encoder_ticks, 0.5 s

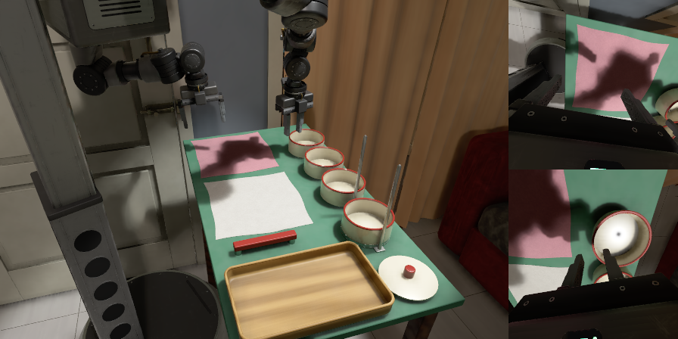R joints 69 1 -114 53 -59 -3 63, 548 -82 96, 0 0 -100, 99 -12 0, 36. L joints -2 10 -42 114 13 -102 95, 332 105 121, 9 0 -100, 90 -42 8, 110. Torso joints 945. Base. Camera -169 -852 625, 49 68 -54, 80 -60 -1
2836,2054,752,2650,1381,2015,2762,36,2030,2159,1568,3341,2193,882,3134,110,945,0,0,2048

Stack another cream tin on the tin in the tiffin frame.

2799,2020,731,2552,1411,2040,2719,36,2029,2159,1569,3341,2193,882,3133,110,945,0,0,2048
